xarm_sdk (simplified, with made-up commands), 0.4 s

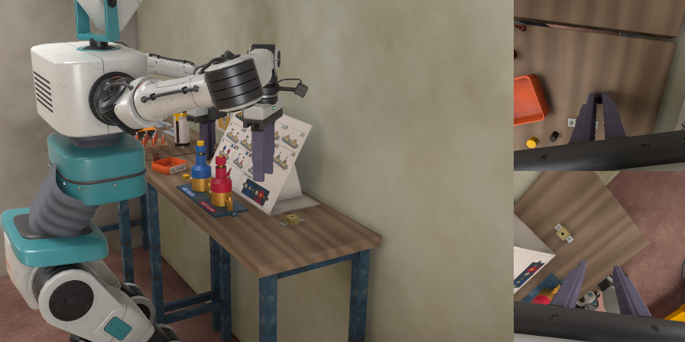R 341 -292 164, 0 0 -100, -78 -63 0, 48. L 485 305 25, 0 0 -100, 97 24 0, 12. Base. Camera -354 -1477 629, 47 82 -32, 87 -50 0
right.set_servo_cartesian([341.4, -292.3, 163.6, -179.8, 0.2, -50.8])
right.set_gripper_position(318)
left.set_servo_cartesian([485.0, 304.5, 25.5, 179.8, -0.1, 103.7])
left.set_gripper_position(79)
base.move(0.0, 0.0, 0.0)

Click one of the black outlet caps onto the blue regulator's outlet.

right.set_servo_cartesian([341.2, -292.2, 163.8, -179.9, 0.3, -50.8])
left.set_servo_cartesian([474.1, 272.7, 91.9, 179.6, 0.1, 101.9])
left.set_gripper_position(0)
